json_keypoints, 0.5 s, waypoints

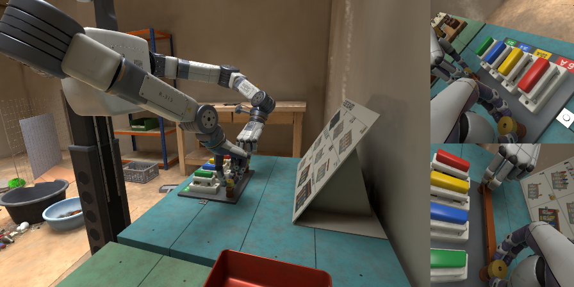R 515 -87 861, 0 0 -100, 47 88 0, 19, tips 13 29 124, 24 63 125, 5 64 125, -10 42 56, -22 42 51. L 510 113 861, 0 1 -100, 29 96 1, 20, tips 17 -29 124, 24 -63 126, 6 -63 125, -10 -43 56, -22 -42 51. Base. Camera 734 -684 1138, -38 89 -25, 92 38 -5
{"right": {"points": [515.3, -86.3, 981.0, 505.7, -104.0, 861.1, 524.2, -69.3, 860.9], "thumb": [13.2, 28.9, 124.0], "index": [24.0, 62.9, 125.5], "middle": [5.5, 63.6, 124.8], "ring": [-10.1, 42.5, 56.2], "little": [-21.8, 41.6, 51.4]}, "left": {"points": [509.7, 112.3, 980.8, 516.0, 131.9, 860.9, 504.3, 94.0, 860.7], "thumb": [17.1, -28.5, 124.2], "index": [23.8, -62.9, 125.5], "middle": [6.1, -63.5, 125.1], "ring": [-10.0, -43.3, 55.8], "little": [-21.8, -41.5, 51.0]}, "base": [0.0, 0.0, 0.000]}

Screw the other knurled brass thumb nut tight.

{"right": {"points": [515.9, -85.7, 981.2, 504.7, -92.1, 861.3, 526.4, -79.4, 861.2], "thumb": [17.0, 47.6, 118.1], "index": [22.4, 53.5, 123.0], "middle": [5.9, 56.7, 122.1], "ring": [-10.2, 42.7, 55.9], "little": [-21.3, 41.1, 51.8]}, "left": {"points": [510.0, 112.1, 980.9, 523.3, 113.7, 860.9, 497.9, 110.0, 860.8], "thumb": [15.0, -45.7, 119.3], "index": [22.3, -54.3, 123.0], "middle": [5.9, -55.8, 122.1], "ring": [-10.2, -43.0, 55.7], "little": [-21.2, -40.8, 51.3]}, "base": [0.0, -0.1, 0.000]}
